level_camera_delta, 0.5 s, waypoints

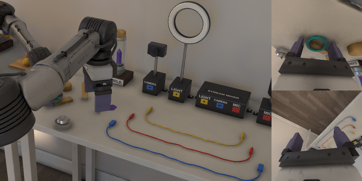R -71 510 893, 0 100 0, -34 0 94, 94. L -286 808 1383, 26 96 -10, 31 2 95, 74. Base. Camera 828, 3 48 88, 100 -6 0

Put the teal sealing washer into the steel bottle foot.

R500500500 L501500501500500500462 B500500500
